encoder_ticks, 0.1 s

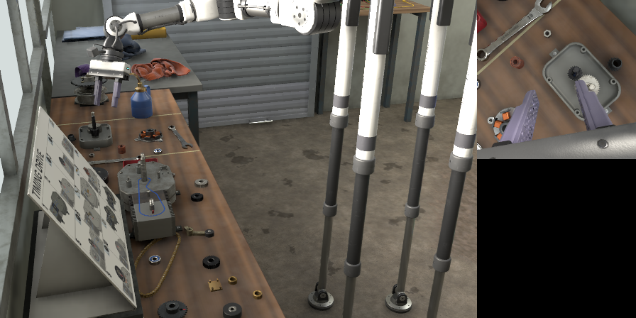R joints 58 86 -98 78 -68 66 -61, 836 -96 120, 13 45 -89, 96 -27 1, 45. Torso joints 635. Base. Camera 491 1485 690, -3 -90 -43, -100 3 0
2705,3032,934,2931,1278,2800,1353,45,635,0,0,2048

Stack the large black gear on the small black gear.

2757,3054,900,3096,1227,2721,1502,45,635,0,0,2048
